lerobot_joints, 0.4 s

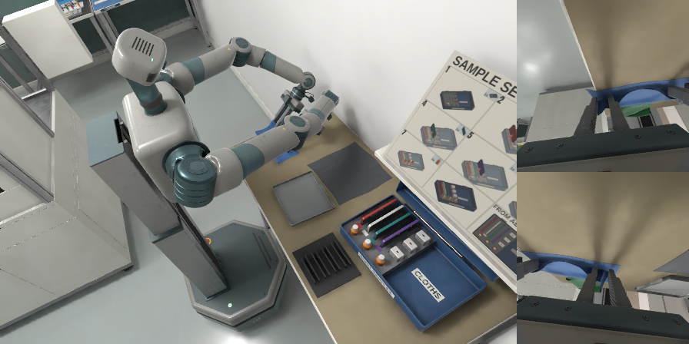R joints 66 -19 -85 21 102 -110 42, 506 117 23, -75 -1 -67, 1 -100 0, 26. L joints 79 32 -115 68 120 -98 31, 502 293 24, -74 -1 -67, 1 -100 1, 26. Torso joints 747. Base. Camera 135 -803 1078, 12 63 -77, 90 -40 -18
{"right_j1.pos": 66.3, "right_j2.pos": -18.7, "right_j3.pos": -85.4, "right_j4.pos": 20.7, "right_j5.pos": 101.6, "right_j6.pos": -110.2, "right_j7.pos": 42.0, "right_grip.pos": 20, "left_j1.pos": 79.0, "left_j2.pos": 31.8, "left_j3.pos": -114.9, "left_j4.pos": 67.5, "left_j5.pos": 120.1, "left_j6.pos": -98.2, "left_j7.pos": 31.3, "left_grip.pos": 20, "t1.pos": 747.4, "forward.pos": 0.0, "left.pos": 0.0, "turn_left.pos": 0.0}

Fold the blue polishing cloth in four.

{"right_j1.pos": 66.7, "right_j2.pos": -18.1, "right_j3.pos": -85.4, "right_j4.pos": 22.2, "right_j5.pos": 101.2, "right_j6.pos": -109.6, "right_j7.pos": 42.8, "right_grip.pos": 20, "left_j1.pos": 79.3, "left_j2.pos": 32.0, "left_j3.pos": -114.7, "left_j4.pos": 67.6, "left_j5.pos": 119.6, "left_j6.pos": -97.8, "left_j7.pos": 31.4, "left_grip.pos": 20, "t1.pos": 747.4, "forward.pos": 0.0, "left.pos": 0.0, "turn_left.pos": 0.0}
